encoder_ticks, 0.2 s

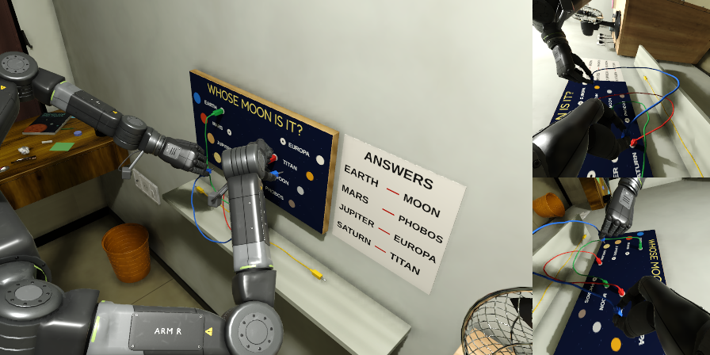R joints 69 35 -44 102 58 -66 -36, 594 -118 1133, 70 -9 -71, 25 96 13, 1, tips 14 36 124, 16 58 125, 7 45 63, -10 43 56, -22 42 51. L joints 123 41 -133 111 30 -14 30, 551 105 1051, 71 1 -70, -14 98 -13, 1, tips 16 -36 124, 18 -58 125, 7 -45 62, -10 -43 56, -22 -42 51. Torso joints 314. Base. Camera 17 -720 1695, 57 60 -57, 73 -68 0
2835,2447,1546,3203,2705,1295,1641,1,14,36,124,16,58,125,7,45,63,-10,43,56,-22,42,51,3446,2517,536,3311,2387,1893,2394,1,16,-36,124,18,-58,125,7,-45,62,-10,-43,56,-22,-42,51,314,0,0,2048

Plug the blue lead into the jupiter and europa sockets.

2883,2406,1553,3120,2809,1300,1522,0,16,52,119,19,42,119,7,45,63,-10,43,56,-21,42,52,3463,2463,467,3177,2412,2091,2368,0,19,-52,119,19,-42,119,7,-45,62,-10,-42,56,-21,-42,51,314,0,0,2048
